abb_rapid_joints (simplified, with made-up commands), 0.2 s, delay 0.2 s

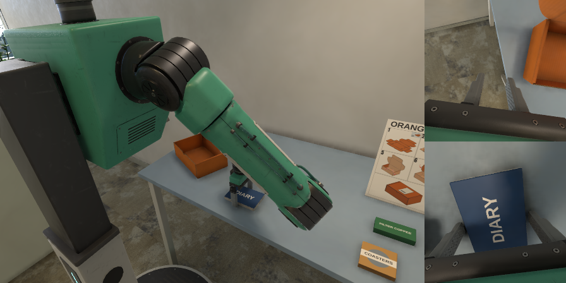R joints 19 39 -60 106 35 -82 146, 403 -191 13, 0 0 -100, -100 0 0, 110. L joints 22 53 -32 105 54 -79 7, 557 369 178, 23 -10 -97, -41 -91 -1, 37. Torso joints 810. Base. Camera -272 -607 712, 68 55 -49, 59 -80 -8
T_ROB_R: MoveAbsJ [18.8,38.6,-59.7,105.7,35.3,-82.1,145.8], v10, fine, tool0;
T_ROB_R: g_MoveTo 109.7;
T_ROB_L: MoveAbsJ [22.3,53.4,-32.3,104.8,54.1,-79.2,6.8], v10, fine, tool0;
T_ROB_L: g_MoveTo 37.0;
Set_torso [810.0];
Set_base [0.0,0.0,0.0];

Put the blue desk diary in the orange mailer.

T_ROB_R: MoveAbsJ [18.9,38.6,-59.7,105.8,35.4,-82.3,145.7], v10, fine, tool0;
T_ROB_R: g_MoveTo 93.4;
Set_base [-0.1,0.0,0.0];
